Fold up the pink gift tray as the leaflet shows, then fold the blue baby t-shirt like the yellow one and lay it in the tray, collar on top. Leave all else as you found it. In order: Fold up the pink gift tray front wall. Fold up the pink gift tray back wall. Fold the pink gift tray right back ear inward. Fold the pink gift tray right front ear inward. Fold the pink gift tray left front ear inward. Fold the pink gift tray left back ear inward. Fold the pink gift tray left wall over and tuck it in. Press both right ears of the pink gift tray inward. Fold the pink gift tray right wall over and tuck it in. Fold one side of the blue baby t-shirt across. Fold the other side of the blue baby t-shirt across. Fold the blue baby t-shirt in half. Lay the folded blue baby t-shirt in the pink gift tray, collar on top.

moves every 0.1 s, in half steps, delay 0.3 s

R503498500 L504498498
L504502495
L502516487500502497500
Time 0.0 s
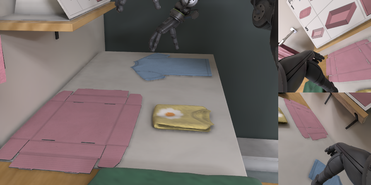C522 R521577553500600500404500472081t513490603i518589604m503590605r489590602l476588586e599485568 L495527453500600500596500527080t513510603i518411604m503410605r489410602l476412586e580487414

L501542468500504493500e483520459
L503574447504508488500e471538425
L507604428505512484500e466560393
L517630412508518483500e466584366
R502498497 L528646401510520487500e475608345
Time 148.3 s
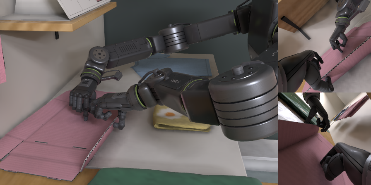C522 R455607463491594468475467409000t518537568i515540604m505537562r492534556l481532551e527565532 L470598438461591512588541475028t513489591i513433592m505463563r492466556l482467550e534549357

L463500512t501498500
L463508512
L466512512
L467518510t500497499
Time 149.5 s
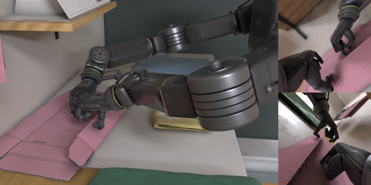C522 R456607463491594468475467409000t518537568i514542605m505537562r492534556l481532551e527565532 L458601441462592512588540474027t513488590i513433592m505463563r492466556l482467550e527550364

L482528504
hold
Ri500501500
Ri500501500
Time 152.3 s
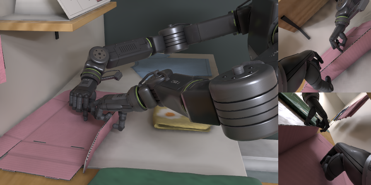C522 R455607462491594468475467409000t518537568i515540604m505537562r492534556l481532551e527565532 L472599436461591512588541475027t513488591i513433592m505463563r492466556l482467550e535550356

hold
R498504503 Lt500495500i500505500
R495488506 L500500500498500499500
R493474512502506501500 L502500501498500496500i500505500
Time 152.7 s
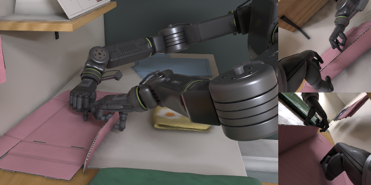C522 R455607463492594468475467409000t518537568i514540605m505537562r492534556l481532551e527565533 L473600437461591512588541474027t513488591i513433592m505463563r492466556l482467550e535550356

R499466514502512501500i499501500 Li501505500
R511466518502520501500i500499500e507476553 L506496502498500496500i501505500
R523470523500526500500i500498499e512470570 L506496502498500496500t501501500i501505500
R532474527500530500500 L506498502498500493500t500504500i500505500
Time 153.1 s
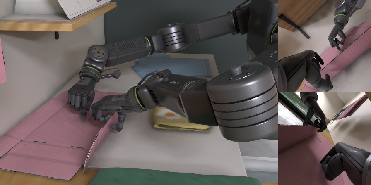C522 R454605464491595469473468409000t518537568i514542605m505537562r492534556l481532551e527563535 L472600437463592511588539474019t513483591i514439592m505463563r492466556l482467550e534549356

R541478529498532499500 L503500502498500493500i500505500
R550480530497534500500i500499500 L503500502498500493500i500505500
R555482530497536500500i500498500 L506498502498500493500i501505500
R561486529498534499500i500499500 L506498502498500493500i501505500
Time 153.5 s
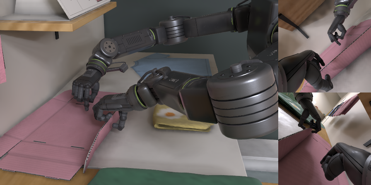C522 R459600469485595472456468416000t518537568i514540604m505537562r492534556l481532551e529557548 L473600437466594510590535474018t513486591i515446592m505463562r492466556l482467550e534549356

R567490524497532498500i500501500 L506498502498500493500i501505500
R568492519498532496500i500501500 L504500501498500493500i500505500
R565494514498534499500 L504500501498500493500i500505500
R560492513500534500500 L503498502498498493500i500505500
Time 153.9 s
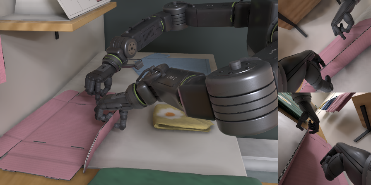C522 R467598473479595475442468425000t518537568i515540604m505537562r492534556l481532551e533545558 L474600437469595509591532473016t513486591i516451592m505463562r492466556l482467550e534548357

R557492511499532502500 Lt500497500i500502499
R557492508499528502500 L504498501498500496500t501493499i501504497m500500498r500500498l501500498
R555496504499526502500i500501501e516528512 L503500500498500496500t501495500i501502500m500499500r500499500l501500500
R543496503500520500500e510516507 L503500500t501495500m500500501r500500501
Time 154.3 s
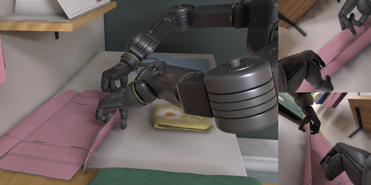C522 R478597476475595479428468439000t518537568i515538604m505537562r492534556l481532551e539552565 L474600437473596508592528474012t513485591i516456592m505464562r492466556l482467550e533547357

R527498501 L503500500500500497500t501495500i500500501m500500501r500500501
Ri499502501 Lt500495500
Lt500495500
R502500501500500500500i500501500 L502498501t500495500
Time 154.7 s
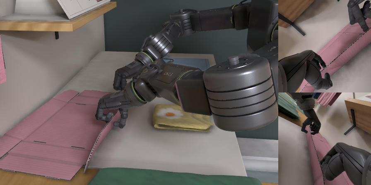C522 R484596476473595482422467447000t518537568i515539604m505537562r492534556l481532551e541556567 L474600437475597507593526473004t515478591i517458592m505463562r492466556l482467550e533547358

Lt500495500
Lt500494500
Lt500494500
R503500502i500501500 L503498502t500497498i500503498
